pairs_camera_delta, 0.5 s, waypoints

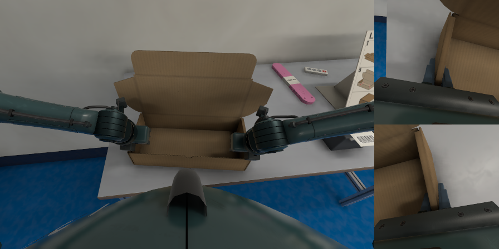R 179 76 561, 2 25 97, 100 5 -4, 9. L -161 51 575, 3 23 97, 100 4 -4, 9. Base. Head 0 50. Camera 499, 0 -64 -77

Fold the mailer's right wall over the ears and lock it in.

R: position x=-1 y=-44 z=+37 rotation rx=+0.9 ry=-0.5 rz=-0.8 grip=-2 | L: position x=+1 y=-37 z=+32 rotation rx=+0.0 ry=-0.6 rz=-0.7 grip=-9 | base forward=+0 left=+0 turn_left=+0.0
